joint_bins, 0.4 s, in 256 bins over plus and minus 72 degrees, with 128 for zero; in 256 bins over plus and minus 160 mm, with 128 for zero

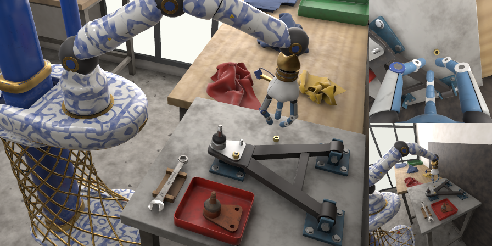R joints -7 49 10 68 -8 65 -17, 626 128 95, -1 1 -100, 83 56 -1, 25, tips 0 -20 147, 17 10 147, -18 10 146. Torso joints 520. Base. Camera 692 -812 801, -28 73 -62, 93 36 0

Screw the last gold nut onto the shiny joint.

132 136 142 122 114 128 67 44 128 128 128 128 128 128 128 128 128 128 128 128 128
